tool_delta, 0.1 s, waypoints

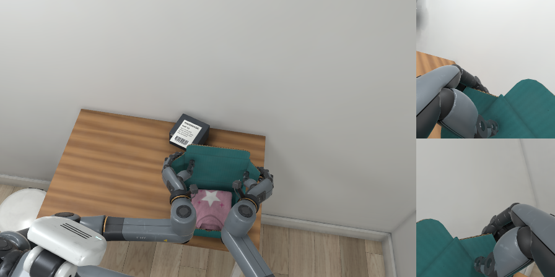R 229 1124 689, -21 48 85, 97 0 24, 24, tips 17 30 123, 25 68 125, 6 73 125, -15 76 121. L 13 1120 725, 46 24 85, 88 0 -48, 27, tips 17 -27 124, 26 -69 124, 6 -73 124, -15 -77 121. Base. Camera 1323, 6 81 59, 100 -8 0

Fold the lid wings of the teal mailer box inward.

R500499500501503499501t500498500i500498500m500500500r500499500 L499502497499507500499t500500500i500500500m500503501r500503500 B500500500
